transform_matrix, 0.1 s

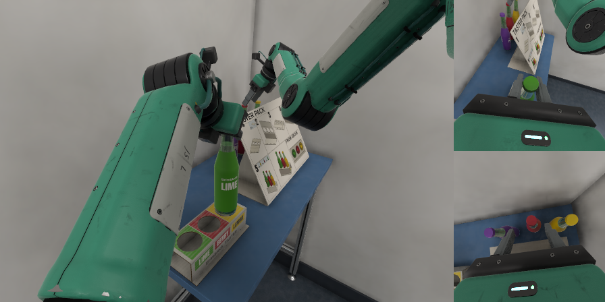R 607 -627 1075, 53 1 -85, -1 -100 -1, 65. L 413 -181 1129, 10 -79 -61, -99 -13 0, 27. Base. Camera 161 213 1322, 49 -74 -45, -83 -56 3
right matrix: 0.850 -0.010 0.526 0.607 -0.016 -1.000 0.007 -0.627 0.526 -0.014 -0.850 1.075; gripper: 0.065
left matrix: 0.083 -0.991 0.103 0.413 -0.600 -0.132 -0.789 -0.181 0.796 0.003 -0.605 1.129; gripper: 0.027
base: 0.000 0.000 0.000

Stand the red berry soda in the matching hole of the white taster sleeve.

right matrix: 0.850 -0.010 0.526 0.607 -0.016 -1.000 0.006 -0.627 0.526 -0.014 -0.850 1.075
left matrix: 0.166 -0.963 0.211 0.434 -0.583 -0.269 -0.767 -0.135 0.795 0.004 -0.606 1.124; gripper: 0.000
